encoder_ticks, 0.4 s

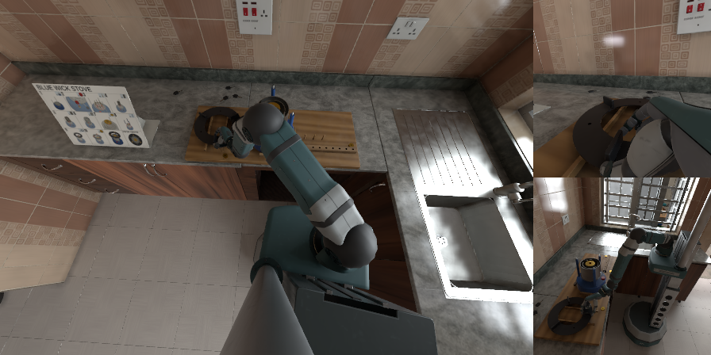R joints -50 66 93 -42 53, 476 554 59, -2 73 -69, 97 17 15, 28, tips 16 18 124, 15 78 125, 6 44 72. Torso joints 784. Base. Head 12 67. Camera -3 185 831, 38 8 -92, 20 -98 0
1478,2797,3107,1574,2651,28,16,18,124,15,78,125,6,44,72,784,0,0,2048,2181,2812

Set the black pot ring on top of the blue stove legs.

1482,2768,3109,1653,2562,13,17,40,119,17,56,120,6,44,67,784,0,0,2048,2181,2812
